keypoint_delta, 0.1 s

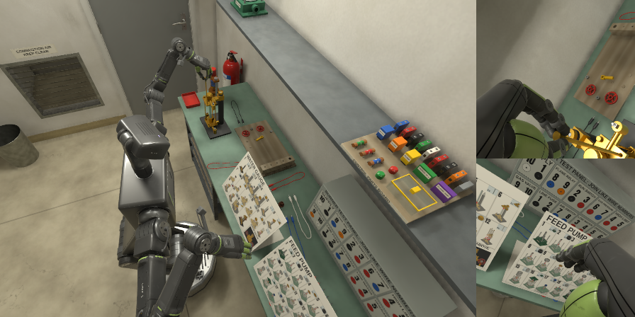R 13 908 276, 0 100 -1, 98 1 19, 96, tips 15 -12 123, 21 106 124, 4 106 125, -13 107 122, -28 104 102. L -151 855 1209, 8 99 13, -100 7 5, 2, tips 15 -38 124, 23 -52 125, 7 -58 125, -10 -43 56, -22 -42 51. Base. Camera 2114, 3 80 60, 100 -4 0

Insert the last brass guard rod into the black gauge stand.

R500500500t500500500 L503508500502500500493501501t499482493i499503499m499513493r500500500l500500500 B500500500
